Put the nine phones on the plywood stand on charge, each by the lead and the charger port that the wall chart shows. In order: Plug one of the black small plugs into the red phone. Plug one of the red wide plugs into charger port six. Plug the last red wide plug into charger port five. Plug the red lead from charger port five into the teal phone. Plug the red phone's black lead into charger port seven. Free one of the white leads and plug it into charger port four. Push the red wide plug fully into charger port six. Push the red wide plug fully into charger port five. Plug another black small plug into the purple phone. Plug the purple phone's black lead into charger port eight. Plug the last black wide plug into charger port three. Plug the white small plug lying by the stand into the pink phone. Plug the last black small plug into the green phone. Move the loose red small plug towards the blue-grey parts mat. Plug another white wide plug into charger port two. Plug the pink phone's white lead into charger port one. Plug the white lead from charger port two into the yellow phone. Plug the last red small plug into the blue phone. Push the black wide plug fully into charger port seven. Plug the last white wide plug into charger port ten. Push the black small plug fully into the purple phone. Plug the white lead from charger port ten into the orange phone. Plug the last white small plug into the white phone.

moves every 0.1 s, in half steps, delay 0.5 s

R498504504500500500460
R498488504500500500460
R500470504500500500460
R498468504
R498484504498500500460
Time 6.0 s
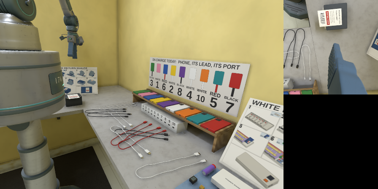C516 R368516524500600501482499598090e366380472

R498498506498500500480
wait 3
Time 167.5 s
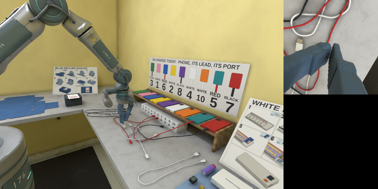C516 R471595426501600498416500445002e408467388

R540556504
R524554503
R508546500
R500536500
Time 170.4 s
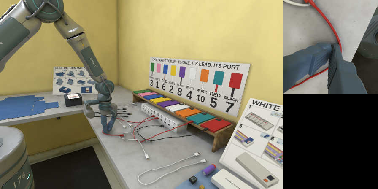C516 R450608420501600498416500445002e403464390

R556452462
R564468457
R564488457
R558498464
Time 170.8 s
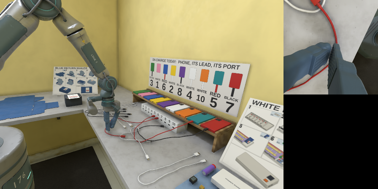C516 R454601419501600498416500445002e403463388

R535500479
hold
hold
R496502502
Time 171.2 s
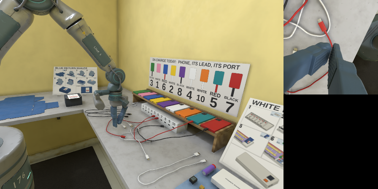C516 R466592411501600499416500445002e403460381

hold
hold
R498502502
R498504502
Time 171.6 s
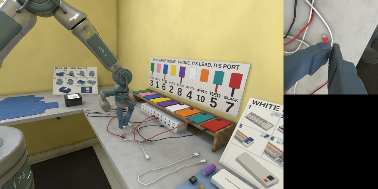C516 R473592407501600498416500445002e407461378

hold
hold
hold
hold
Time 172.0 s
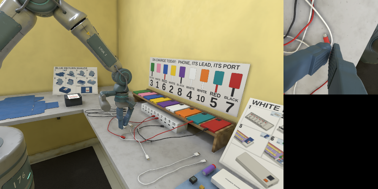C516 R473592407501600498416500445002e407461378

R498498502500502500528
R498482502
R498462502
R496440504
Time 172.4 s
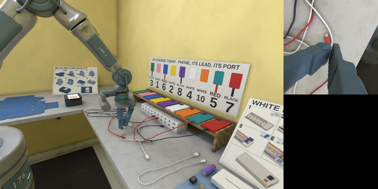C516 R473592407501600498416500445002e407462378

R496430504
R496426502
R496432502
R498456502
R498484504
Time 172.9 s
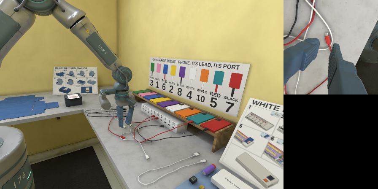C516 R473589407501600498416500446030e405460377

hold
hold
B501499500
B507495500
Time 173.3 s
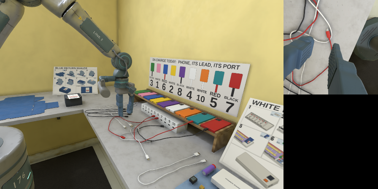C516 R473574407501600499416500446030e398454374

B517488500
B530479500
B540472501
B547466501
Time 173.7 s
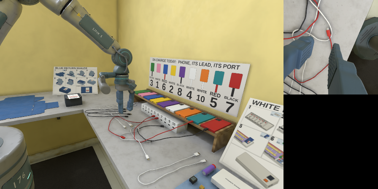C516 R473571408501600499416500446030e398454374

B549464501
B547465500
B541470500
B532477501
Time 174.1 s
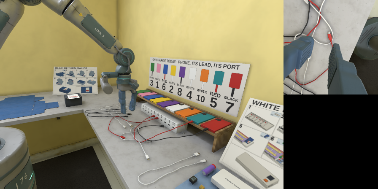C516 R477571406502600498416500446030e406455370

B519486501
hold
hold
hold
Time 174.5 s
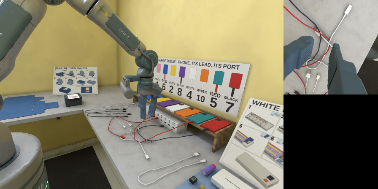C516 R502572395501600498416500446030e429456360

hold
hold
hold
hold
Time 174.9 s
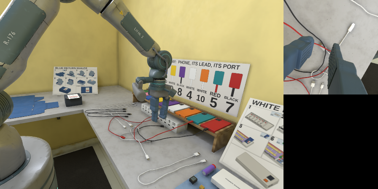C516 R511572390501600498416500446030e439455355

R501506520492494496510
R504512540484488491500
R506516550479482487500
R506512544477480483500
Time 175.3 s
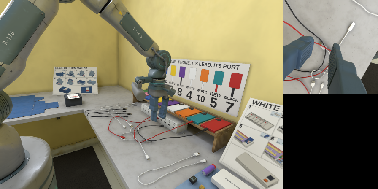C516 R511572391501600498416500446030e439456356

R506512540475478481500
R508510540475478481500
R508512540477478481500
R508510540479478479500
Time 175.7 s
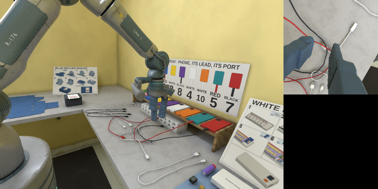C516 R512574395504600493418499442031e440457360

R506510540479478479500
R506510540479478477500
R508510542481478477500
R508510542481478477500
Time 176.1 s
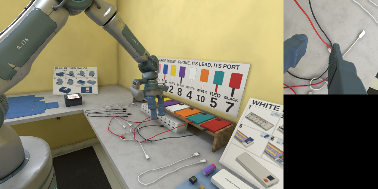C516 R513577404518596477428497431040e440461370

R508508542481478475500
R508510542483478475500
R506508542485478475500
R508508542485478475500
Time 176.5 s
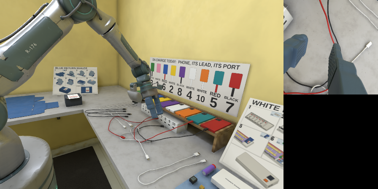C516 R515580413536587467439496421040e438466380

R508512542485476473500
R510516540487476473500
R510520536487476473500
R511524532489478472500
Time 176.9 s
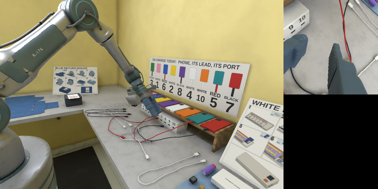C516 R517582422555575463451494413040e436471389

R511528524489478472500
R513532517491476474500
R514536509493480478500
R512538503497484482500
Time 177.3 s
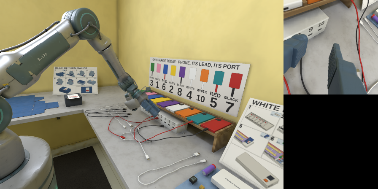C516 R519585431573560467464492407040e434478397

R508524500
hold
R498496498
hold
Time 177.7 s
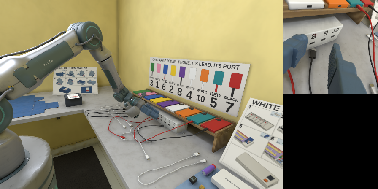C516 R522592437587542476478490403040e435488404

hold
hold
R500494496
R500492494500500498500
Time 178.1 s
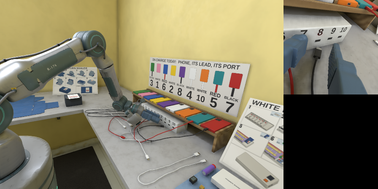C516 R524597438592535481484490402040e438494407

R500492492
hold
R500496498
hold
R500498498500500500488
